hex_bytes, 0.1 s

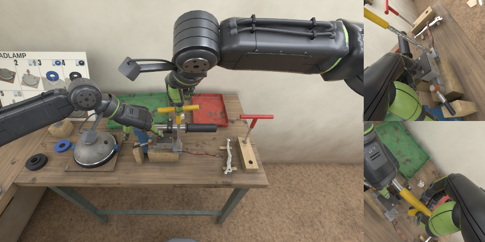R -9 304 323, 7 99 -8, -28 10 96, 8, tips 18 40 122, 22 64 123, 4 63 122, -10 40 66, -21 39 60. L -126 439 339, -1 99 15, -100 1 -9, 72, tips 15 12 123, 15 -106 124, 6 -44 75, -10 -40 67, -21 -39 60. Base. Head 0 47. Camera 1355, 0 73 68, 100 0 0

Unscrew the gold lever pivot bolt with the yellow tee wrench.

8027FE811800800800FFF80080080080080080080080080080080080080080080080080080080080080040C800800800800800800800800800800800800800800800800800800800800
